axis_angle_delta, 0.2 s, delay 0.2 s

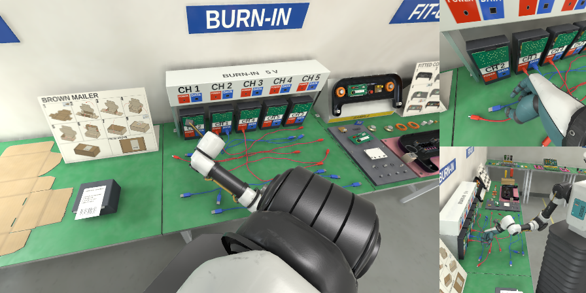R 451 -390 89, 51 22 -83, 22 -97 -12, 13, tips 15 27 124, 15 66 125, 7 43 74, -10 40 66, -21 39 60. Base. Head -49 49. Camera 53 -63 688, 42 -50 -76, -75 -66 2

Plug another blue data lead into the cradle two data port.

position: 1.9 0.6 -2.3; rotation: -0.06 -0.24 0.97 24.9; gripper: 1.2; thumb: 0.0 0.0 0.0; index: 0.0 0.0 0.0; middle: 0.0 0.0 0.0; ring: 0.0 0.0 -0.1; little: 0.0 0.0 0.0
base: 0.0 0.0 0.0
